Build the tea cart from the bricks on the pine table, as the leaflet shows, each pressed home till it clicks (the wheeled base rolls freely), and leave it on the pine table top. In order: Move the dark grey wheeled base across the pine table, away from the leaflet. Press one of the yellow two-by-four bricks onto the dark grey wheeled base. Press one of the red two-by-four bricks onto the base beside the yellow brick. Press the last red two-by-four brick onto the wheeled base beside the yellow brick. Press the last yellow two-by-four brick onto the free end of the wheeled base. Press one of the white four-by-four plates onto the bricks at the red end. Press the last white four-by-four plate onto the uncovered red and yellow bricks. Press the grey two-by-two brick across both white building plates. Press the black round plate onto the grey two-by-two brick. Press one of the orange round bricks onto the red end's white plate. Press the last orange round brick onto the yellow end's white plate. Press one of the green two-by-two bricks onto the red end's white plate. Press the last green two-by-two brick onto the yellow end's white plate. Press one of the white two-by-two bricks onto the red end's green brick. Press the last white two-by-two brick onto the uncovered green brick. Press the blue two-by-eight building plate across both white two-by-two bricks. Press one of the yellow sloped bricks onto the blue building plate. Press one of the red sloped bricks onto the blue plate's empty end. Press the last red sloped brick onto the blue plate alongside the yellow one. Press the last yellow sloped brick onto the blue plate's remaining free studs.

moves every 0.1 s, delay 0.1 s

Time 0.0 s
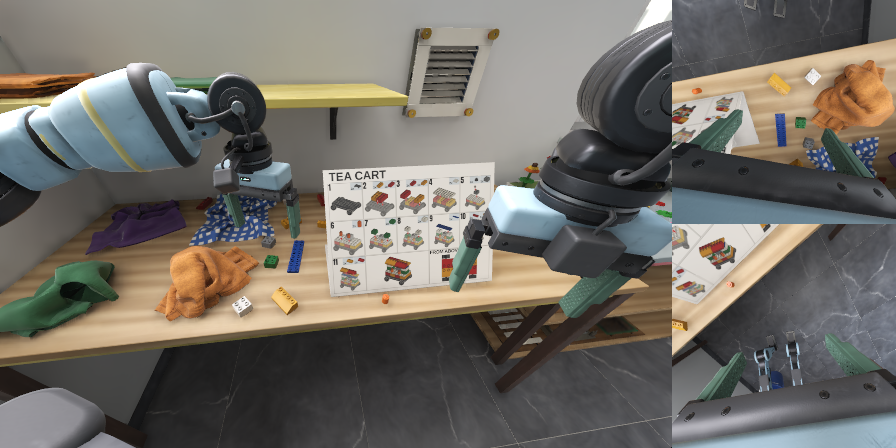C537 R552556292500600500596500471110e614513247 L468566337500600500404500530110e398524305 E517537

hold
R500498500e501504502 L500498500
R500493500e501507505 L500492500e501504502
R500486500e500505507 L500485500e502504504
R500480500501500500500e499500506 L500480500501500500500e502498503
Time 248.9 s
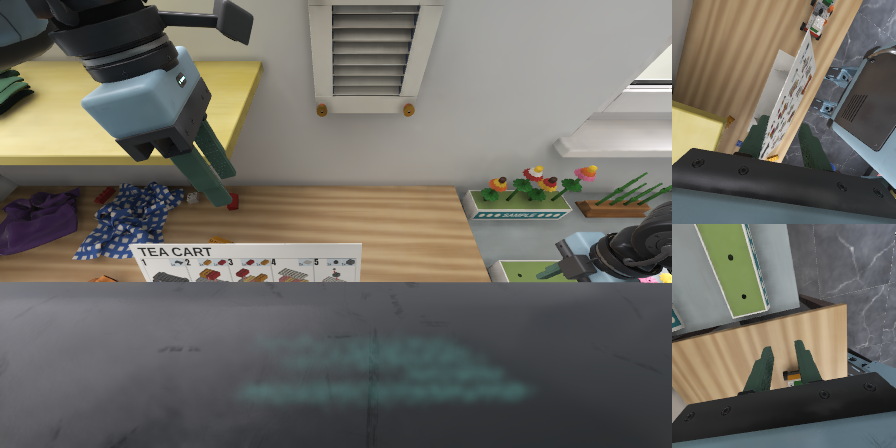C557 R610614287499600500500500400030e646544220 L464553298515598490520487403043e385522291 E500557

L452518483500491499500e456519452
L452520484501491499500e460519446
L452522485502491499500
L453524485502492499500
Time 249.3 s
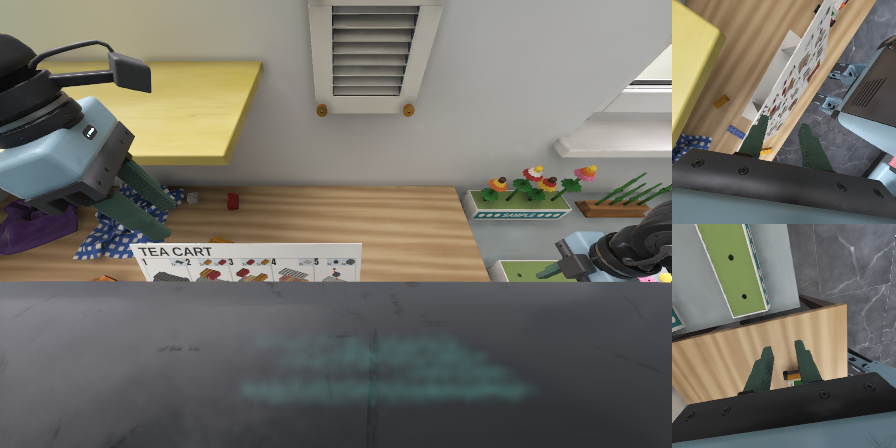C557 R610614287499600500500500400030e646544221 L443561291519598494533488406043e366530270 E500557

L453524487502492500500
L453525488503492500500
L453527489504493500500
L454528490505493500500
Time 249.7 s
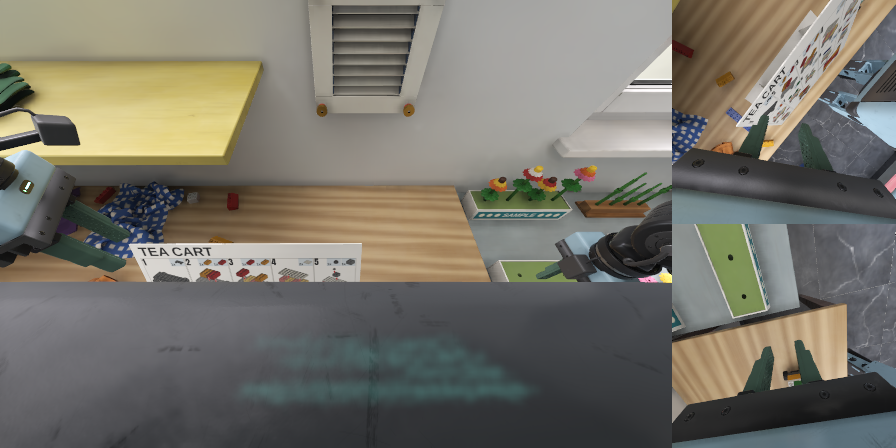C557 R610614287499600500500500400030e646544221 L422572286521598500543491410043e355537241 E500557

L455529493506493500500e503508432
L455531495507494500500
L456533499508495500500
L457535502509495500500
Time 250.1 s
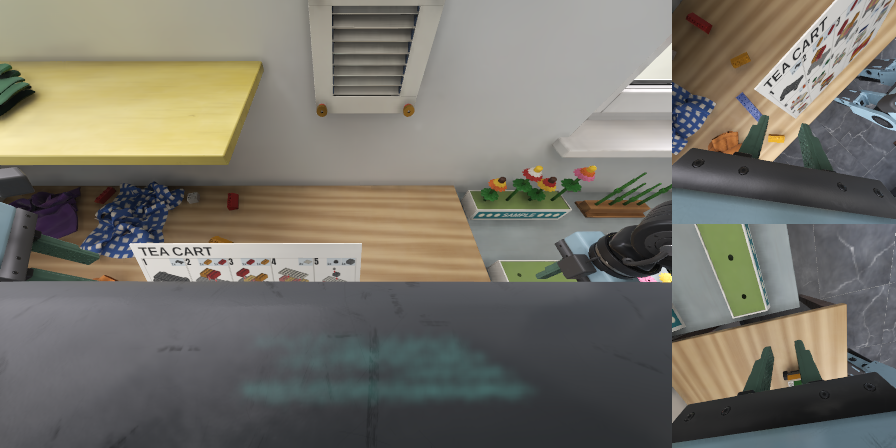C557 R610614287499600500500500400030e646544221 L403585284521597511552498414043e355541212 E500557

L460536507510495500500
L463537512511496500500
L467539520512496500500e503506492
L473539528513496500500e498507504
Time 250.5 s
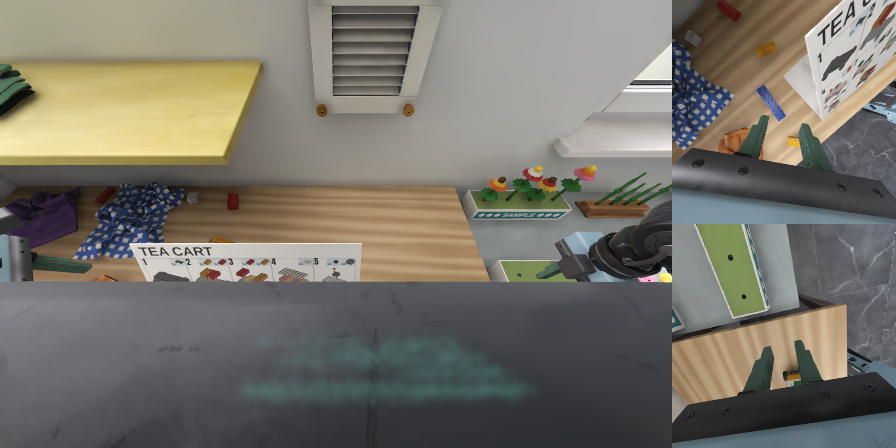C557 R610614287499600500500500400030e646544221 L386601287521594527557511419043e360540197 E500557

L480537536514496500500e494507517
L486535542513496499500e491508528
L493531547512495498500
L498528550511494497500
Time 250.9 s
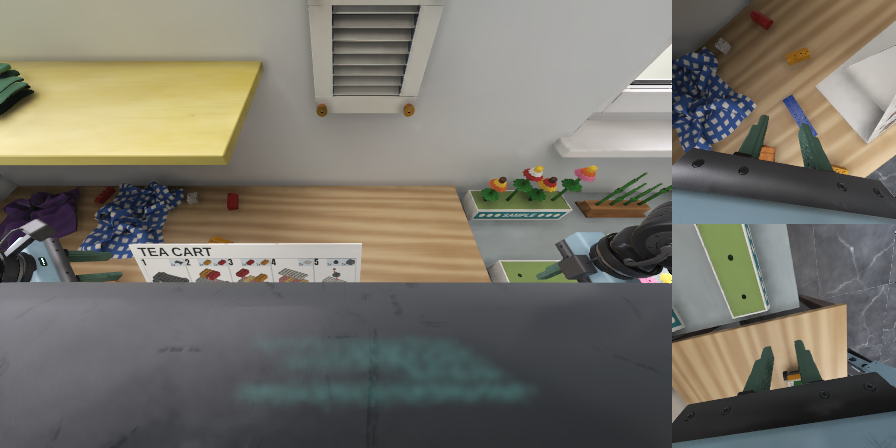C557 R610614287499600500500500400030e646544220 L378617302520587545562524425043e358543203 E500557

L502524553510493496500
L503522554508492494500
L505520555507490493500
L505517556506488492500
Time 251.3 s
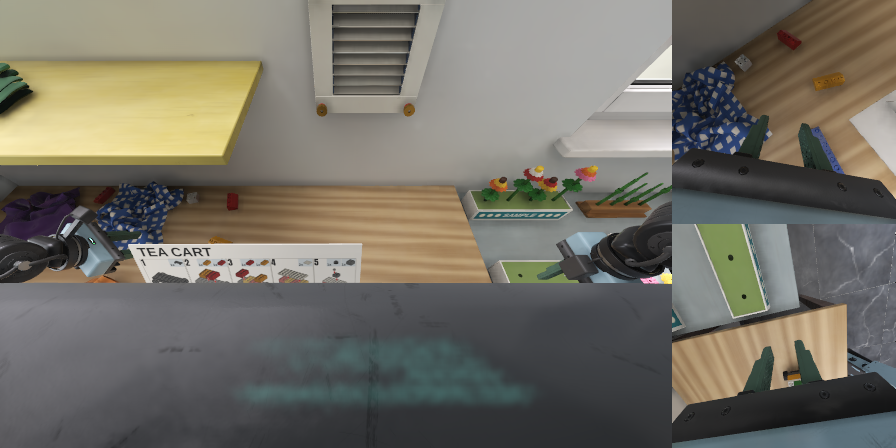C557 R610614287499600500500500400030e646544220 L378627324520579558571529436043e354544223 E500557

L505515556505486491500
L505514557505484489500
L504512557504482488500
L503511556503479488500
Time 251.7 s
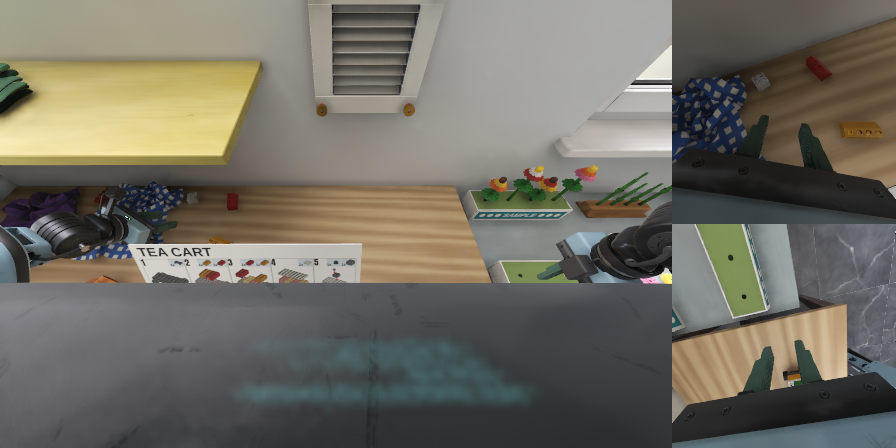C557 R610614287499600500500500400030e646544220 L379634347517572567586523455043e356547247 E500557

L499509557502474487500
L495509557501470487500
L491507556500466489500e528530540
L489507551499464491500e532526542
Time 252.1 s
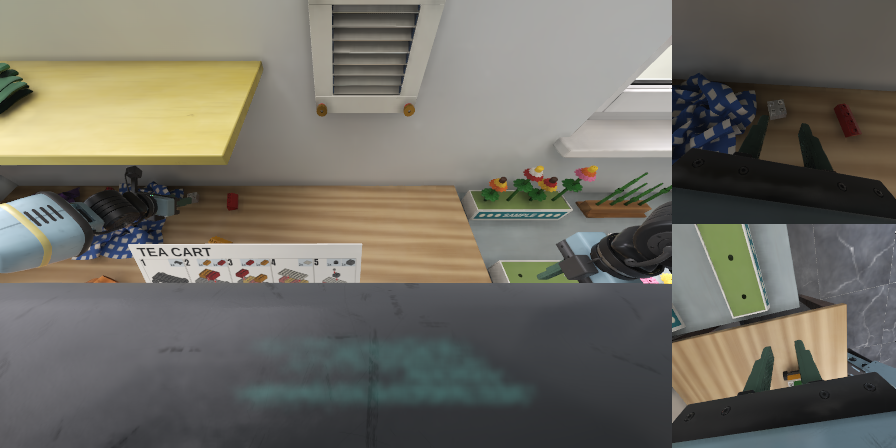C557 R610614287499600500500500400030e646544220 L377639370502569572599507491043e363559263 E500557

L493508535499474494500
L498513516499487497500
L500507506
L502503502500498499500
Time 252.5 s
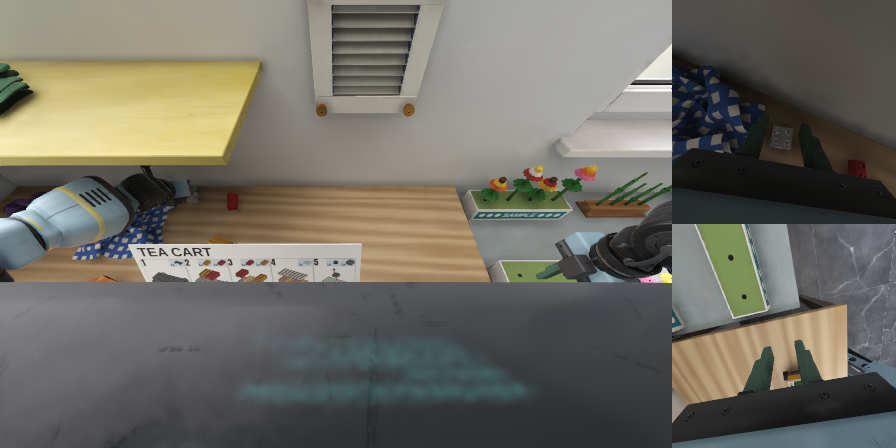C557 R610614287499600500500500400030e646544220 L374643382485571569598501521043e373567276 E500557

hold
hold
hold
hold
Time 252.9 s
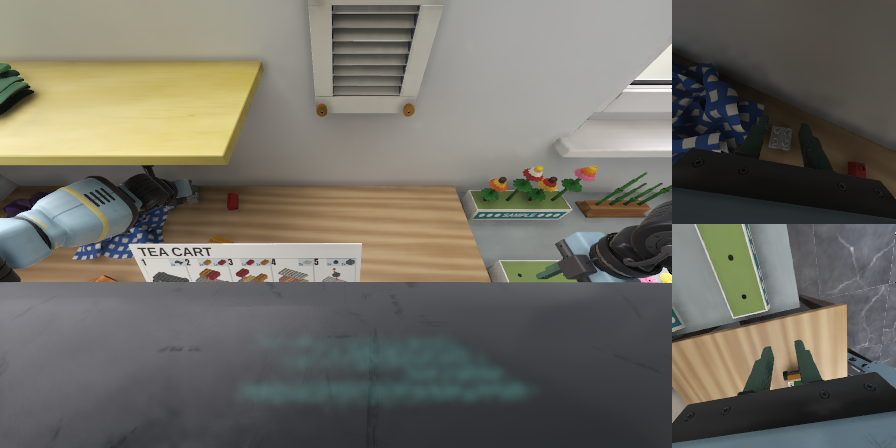C557 R610614287499600500500500400030e646544221 L375644382485571569598500522043e374568276 E500557

hold
hold
hold
L501500500
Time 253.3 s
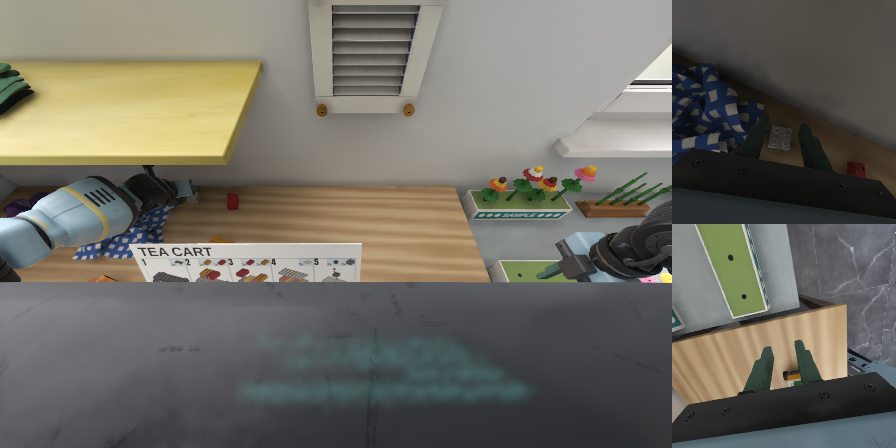C557 R610614287499600500500500400030e646544221 L375644382485571569598500522043e374568277 E500557

hold
hold
hold
L500501498
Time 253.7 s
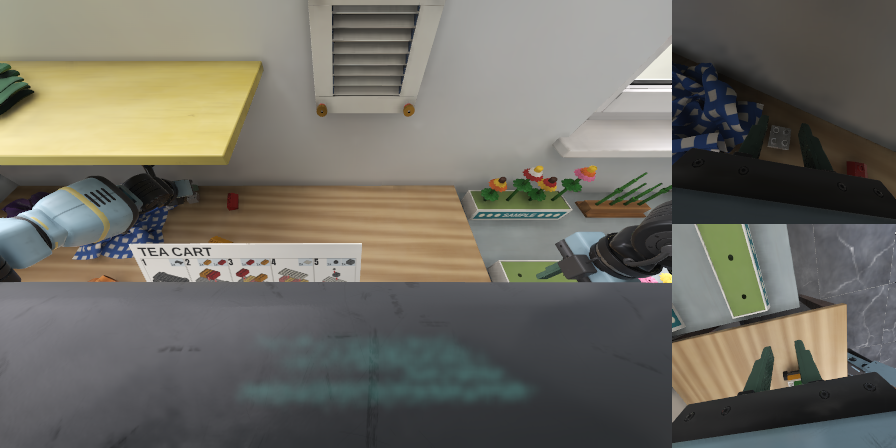C557 R610614287499600500500500400030e646544221 L375644382485571569598500522043e374568277 E500557

L501504497501499500500
L500509497
L501513499500499500500
L500513500
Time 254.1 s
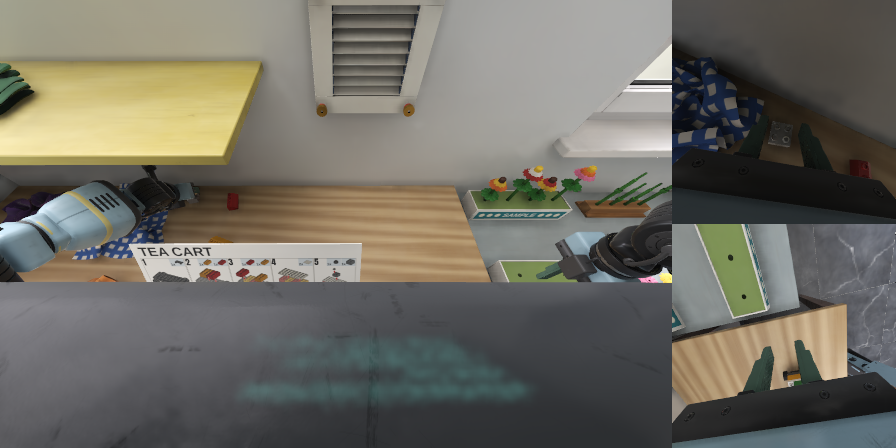C557 R610614287499600500500500400030e646544221 L375647381484571569597500523043e374569276 E500557

L500512500
L499510500
L501507500
L500503500
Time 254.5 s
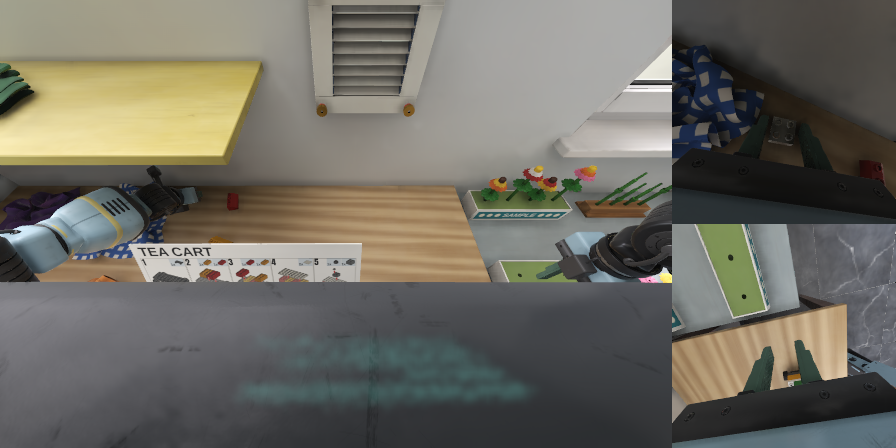C557 R610614287499600500500500400030e646544221 L375651381484571569597500523043e377572277 E500557

hold
hold
L500500500500500500469
hold
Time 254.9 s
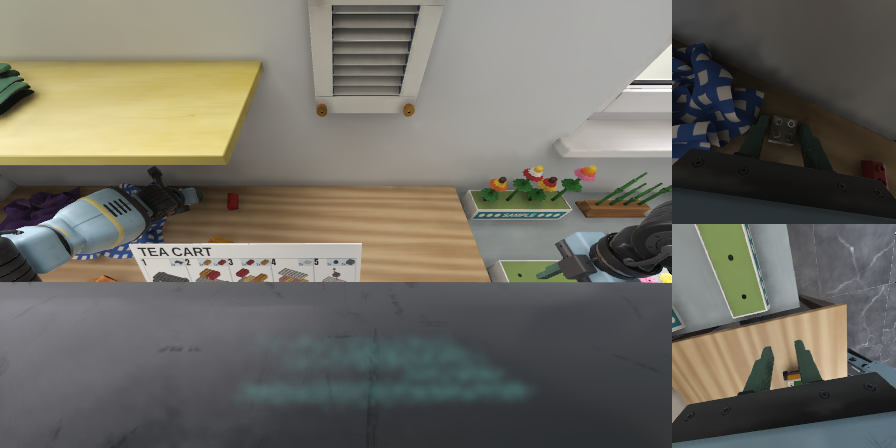C557 R610614287499600500500500400030e646544221 L375652381484571569597500524042e377573277 E500557

hold
hold
L500499500
L500495500
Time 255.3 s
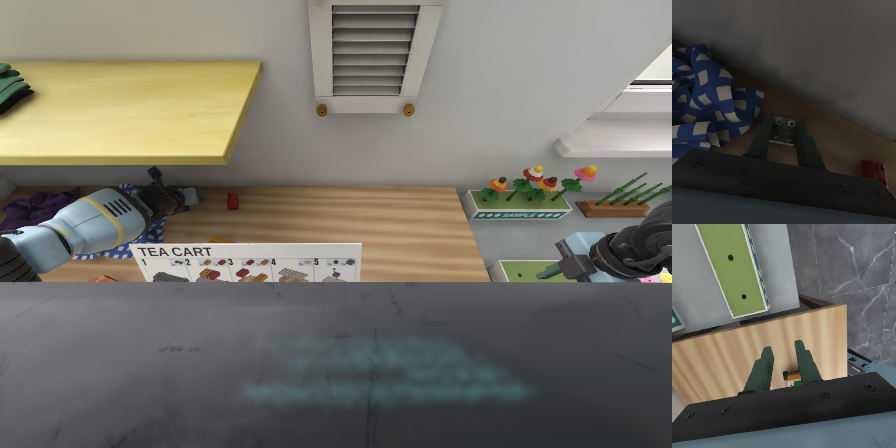C557 R610614287499600500500500400030e646544221 L375652381484571569597500524031e377573277 E500557

L500491500
L500488500
L500489500
L500493500
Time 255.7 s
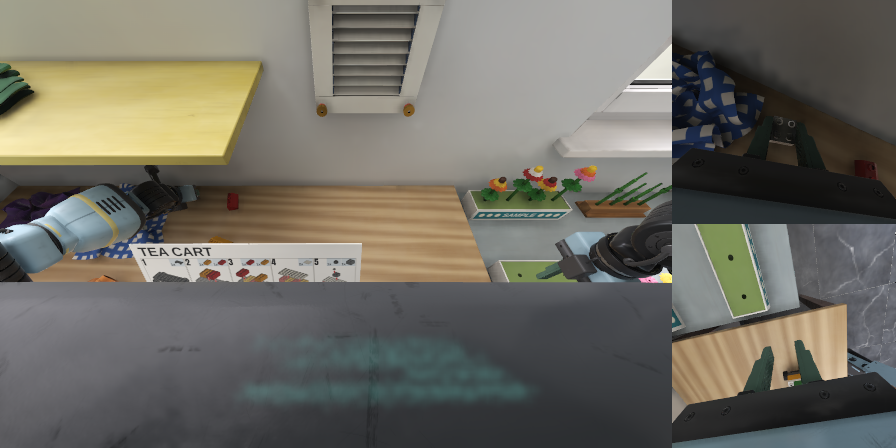C557 R610614287499600500500500400030e646544221 L375648381484571569597500523031e376571276 E500557

hold
hold
hold
hold
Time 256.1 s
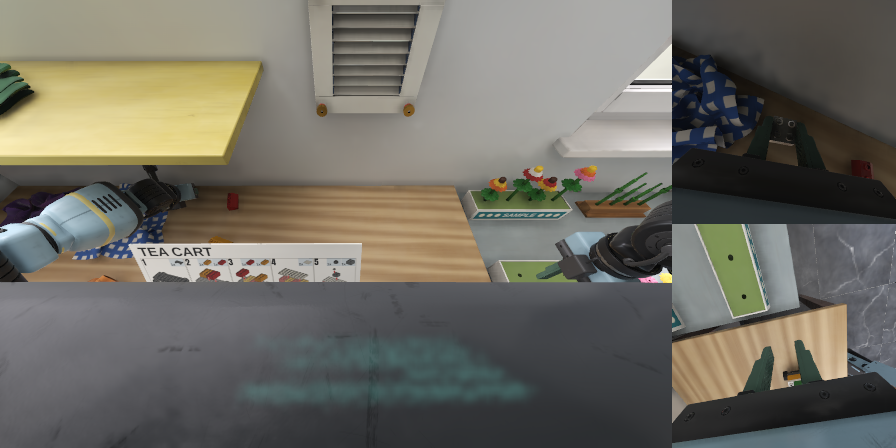C557 R610614287499600500500500400030e646544221 L375647381484571569597500524031e375570276 E500557

Le501508496
Le502513494
L500500500e502513493
Le502512494
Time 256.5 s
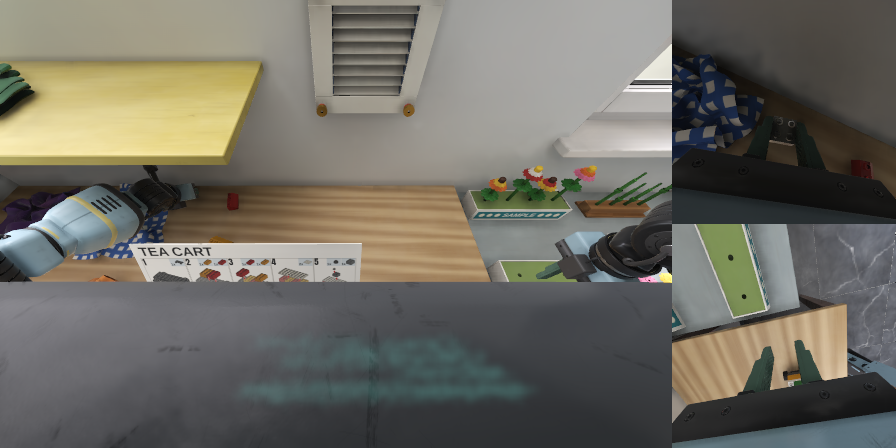C557 R610614287499600500500500400030e646544221 L375647381484571569597500524031e375573275 E500557

Le503513494
Le504513494
Le504513495
L499500500500500501500e504513495
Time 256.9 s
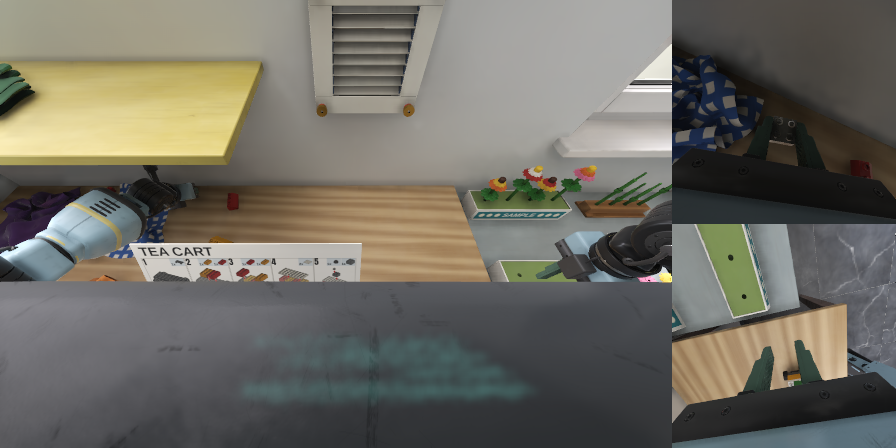C557 R610614287499600500500500400030e646544221 L375647381484571569597499523031e376579272 E500557

Le505513495
hold
hold
hold
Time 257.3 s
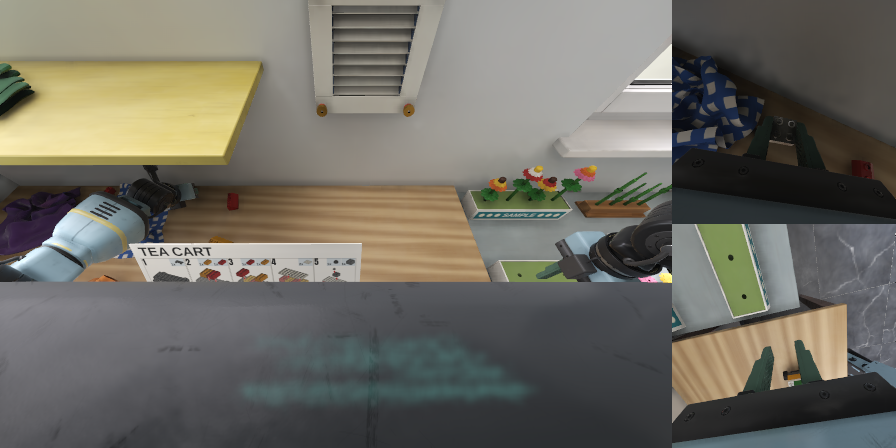C557 R610614287499600500500500400030e646544221 L375647381483571569597500524031e378583270 E500557

L505500495500510500500
L510501489500520500500
L512501482500523500500
L514501479500523499500
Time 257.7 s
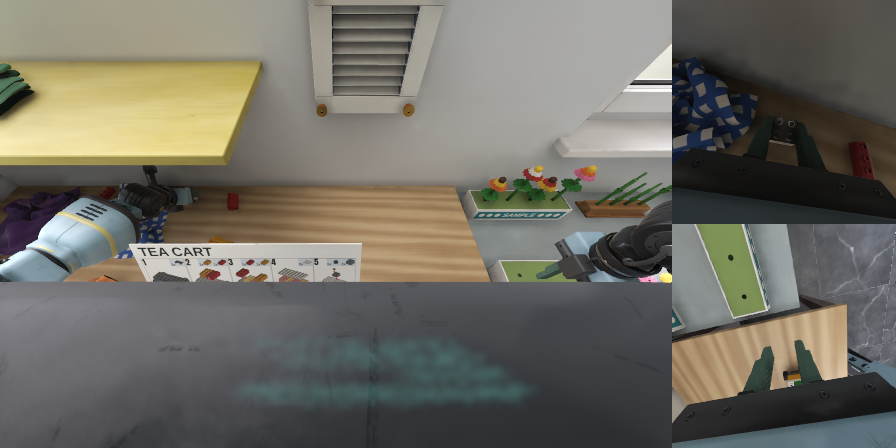C557 R610614287499600500500500400030e646544221 L378647378496571571600501505031e375581268 E500557

L514502477500522499500
L514502477500521500500
L515502476499521500500
L515502475499522500500e494503484
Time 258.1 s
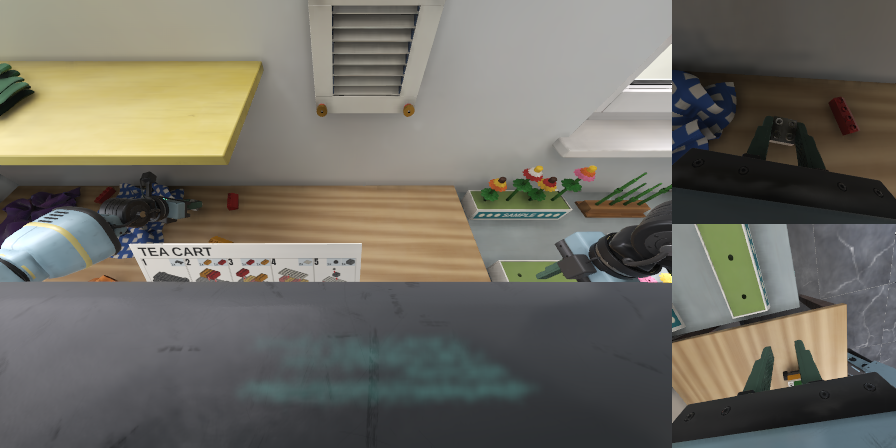C557 R610614287499600500500500400030e646544221 L384648368518571568597500474031e368575262 E500557

L515501475500522500500e497511481
L518502471500526500500e500516480
L521501465500533500500e501513484
L520502465500534500500
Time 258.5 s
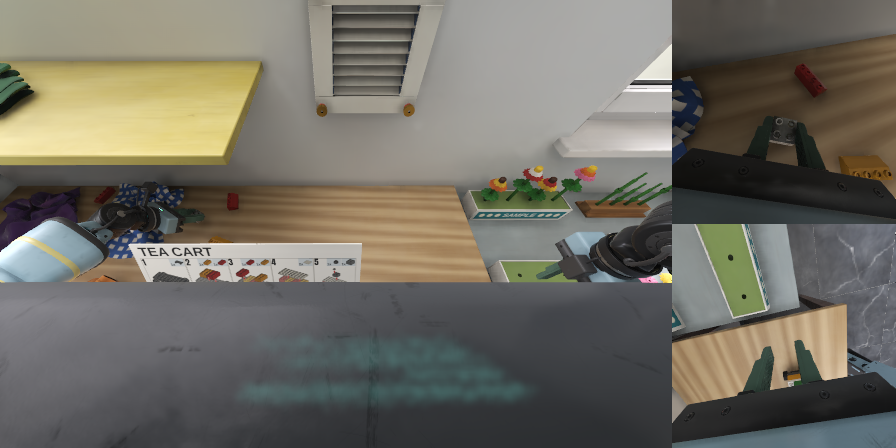C557 R610614287499600500500500400030e646544221 L391648356541571557581500442031e367578255 E500557

L514501474501529499500
L508504485500520500500
L504507494
L501509499
